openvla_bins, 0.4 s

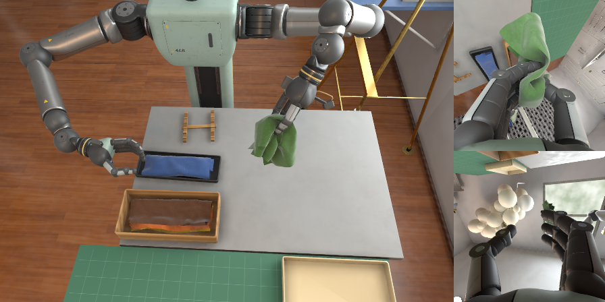R -279 34 1026, 95 28 -11, 30 -81 50, 39, tips 0 -30 145, 23 27 147, 0 27 147, -23 28 147. L 139 -62 904, -45 80 40, -7 41 -91, 0, tips 0 8 144, 23 7 143, 0 -8 149, -23 4 143. Base. Camera 1870, -4 -54 -84

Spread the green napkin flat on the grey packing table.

128 128 128 128 128 128 80 128 128 128 128 128 128 128 128 128 128 128 128 86 128 109 134 126 129 0 128 128 128 128 128 128 128 128 128 128 128 128 128 128 128
